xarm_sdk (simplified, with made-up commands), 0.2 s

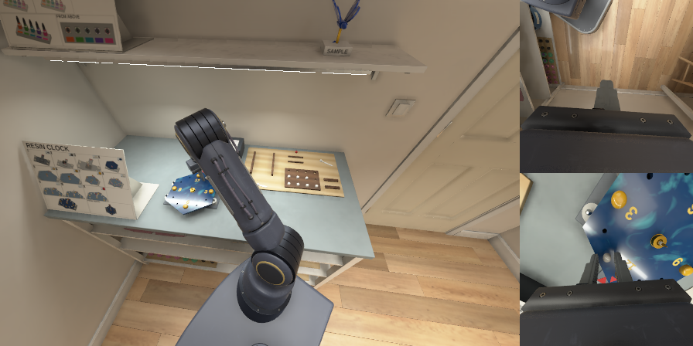R 542 -344 54, 0 0 -100, 24 97 0, 26. L 171 380 251, 1 0 -100, -48 88 0, 0. Base. Head -54 49. Camera 19 -63 686, 39 -53 -75, -81 -59 0
right.set_servo_cartesian([541.6, -343.7, 53.7, -180.0, -0.3, 165.9])
right.set_gripper_position(198)
left.set_servo_cartesian([171.4, 379.9, 251.4, -179.7, 0.3, -151.3])
left.set_gripper_position(0)
base.move(0.0, 0.0, 0.0)
head.move(-53.7, 48.6)

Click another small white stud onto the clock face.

right.set_servo_cartesian([536.0, -348.0, 67.9, -180.0, -0.3, 165.2])
left.set_servo_cartesian([171.5, 379.9, 251.4, -179.8, 0.3, -151.3])
head.move(-53.6, 48.6)
